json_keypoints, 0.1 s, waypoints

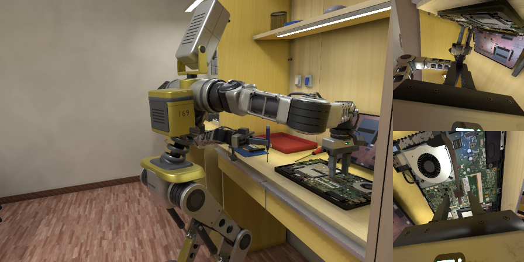R 286 -470 50, 0 0 -100, -94 33 0, 42. L 200 -237 130, 25 -97 0, 97 25 0, 13. Base. Camera -572 -837 399, 58 78 -22, 80 -60 -5
{"right": {"points": [285.4, -470.4, 170.0, 315.3, -480.7, 50.1, 256.4, -460.0, 49.9]}, "left": {"points": [169.5, -120.4, 130.2, 215.6, -232.5, 129.8, 183.6, -240.7, 129.8]}, "base": [0.0, 0.0, 0.000]}

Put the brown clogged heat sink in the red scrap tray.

{"right": {"points": [286.0, -469.6, 152.3, 315.4, -480.2, 32.3, 256.7, -459.0, 32.3]}, "left": {"points": [169.5, -120.5, 130.3, 209.5, -234.1, 129.9, 189.9, -239.2, 129.9]}, "base": [-0.3, -0.1, 0.000]}
